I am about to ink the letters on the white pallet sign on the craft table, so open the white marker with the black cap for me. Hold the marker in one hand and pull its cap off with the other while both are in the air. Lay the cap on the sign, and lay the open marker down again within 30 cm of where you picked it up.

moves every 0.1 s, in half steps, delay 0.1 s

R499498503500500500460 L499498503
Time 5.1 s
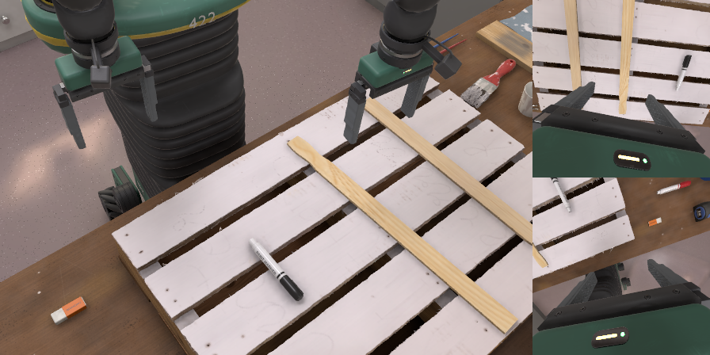C553 R446673403500600500415500448110e421558461 L554677413500600500415500448110e522579478

R512506497499500498460
R534518487497498497460
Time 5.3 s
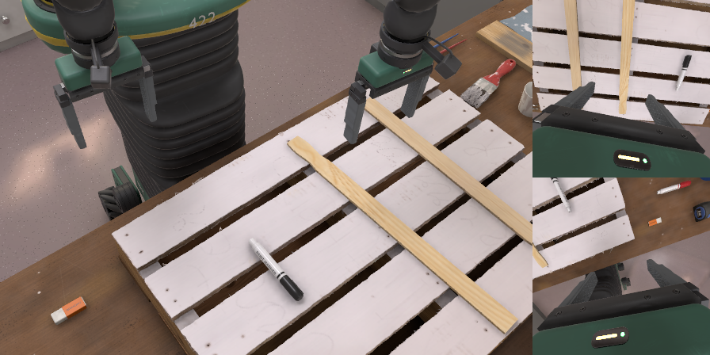C553 R446673403500600500415500448100e421558461 L554677413500600500415500448110e522579478

R556532479495496498460
R573544472494496496471
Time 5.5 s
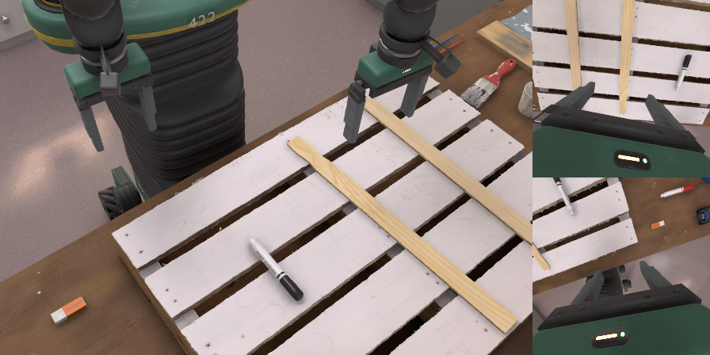C553 R451676401501600499415500447071e423558458 L554677413500600500415500448110e522579478

R582548467493496494500
R584550467490494493500
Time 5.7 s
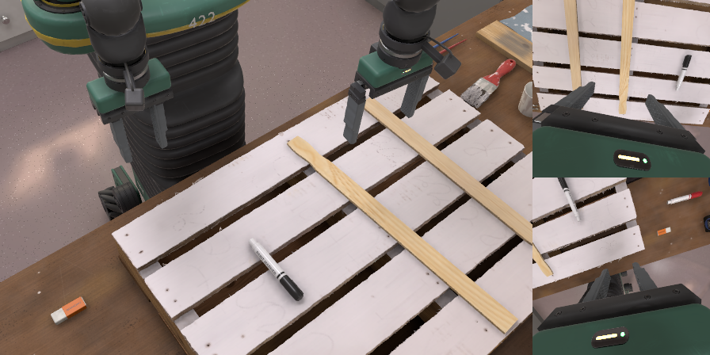C553 R459682397502600497416500446050e427561453 L554677413500600500415500448110e522579478

R585550468490494493500 L499496503
R585550468490496493500
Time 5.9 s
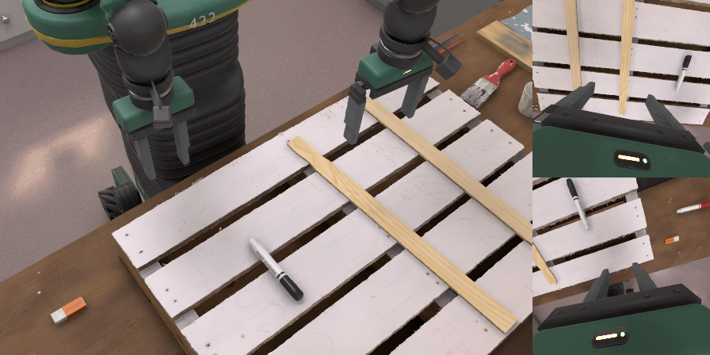C553 R468687394504600494417500444050e432564447 L554677412500600500415500448110e522579478

R584550467490496493500
R584550467490496493500
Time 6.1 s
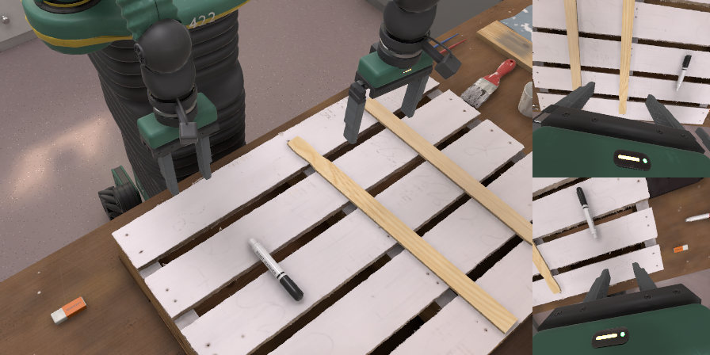C553 R477693390506599491418500443050e438569442 L554676412500600500415500448110e522579478

R584548467490494493500
R584548467492494493500
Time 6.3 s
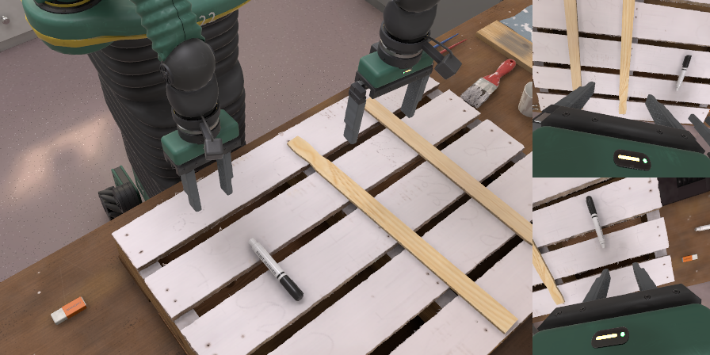C553 R486699387508599489419500441050e444574437 L554677412500600500415500448110e522579478

R576544468493496494500
R563538474493496494500
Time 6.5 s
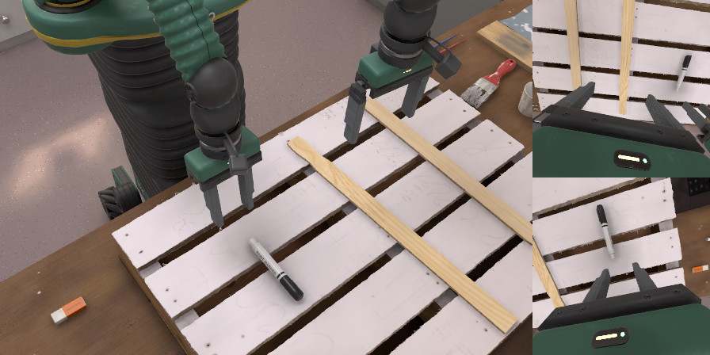C553 R495704383510599487420500440050e450580434 L554677412500600500415500448110e522579478

R545526482
R526512488495498498500
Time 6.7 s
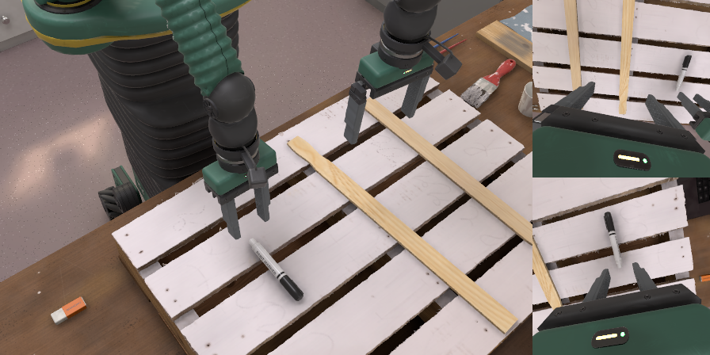C553 R501709380512598485421500439050e454585432 L554677412500600500415500448110e522579479

R511502495
hold
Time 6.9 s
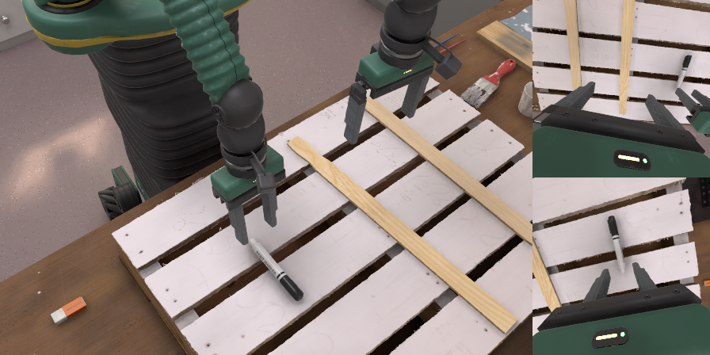C553 R504710379512598484421499438050e456588431 L554677412500600500415500448110e522579479

R500498500499500498500
R498498501
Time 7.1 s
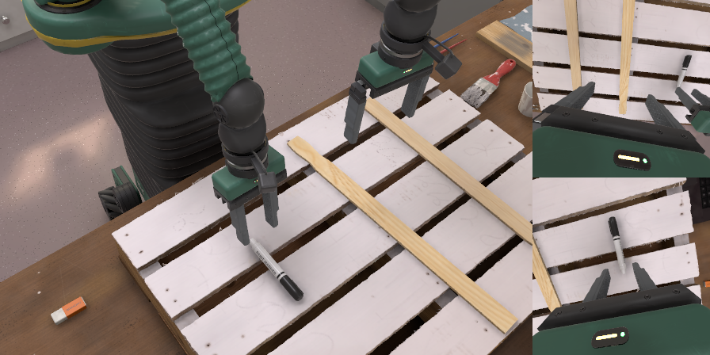C553 R504710379512598483421499438050e457588431 L554677413500600500415500448110e522579479

hold
hold
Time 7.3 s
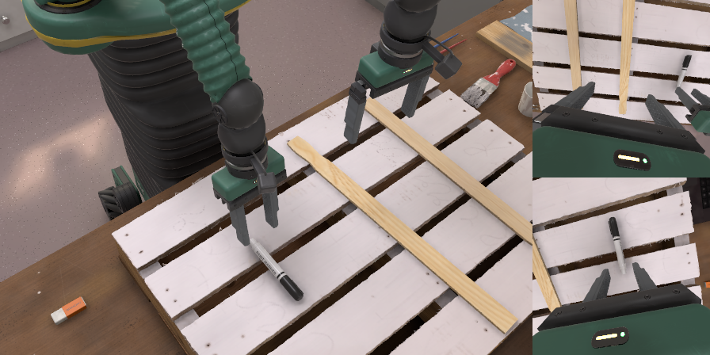C553 R504710379513598483421500438050e457588431 L554677413500600500415500448110e522579479

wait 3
R497494503
hold
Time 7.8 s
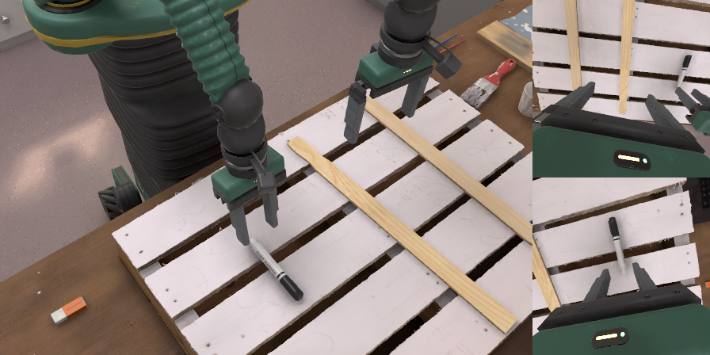C553 R504710379513598483421500438050e457588431 L554677413500600500415500448110e522579479

hold
hold
